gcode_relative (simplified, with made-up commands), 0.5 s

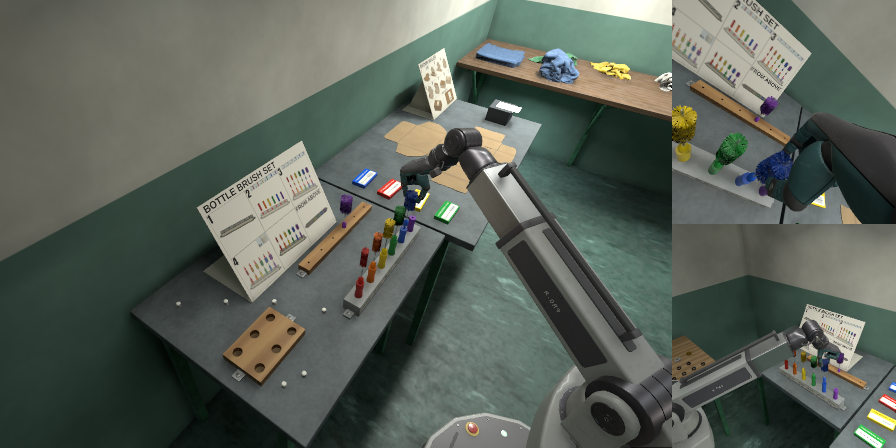R 645 -279 221, -7 -1 -100, 99 -13 -7, 11, tips 16 21 122, 16 62 122, 7 32 70, -8 29 65, -17 31 57. Base. Camera 353 583 874, 39 -64 -66, -82 -57 6

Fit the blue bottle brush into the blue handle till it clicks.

G91 G1 X1.2 Y-0.5 Z-6.3 A0.0 B0.0 C0.0 S0.0
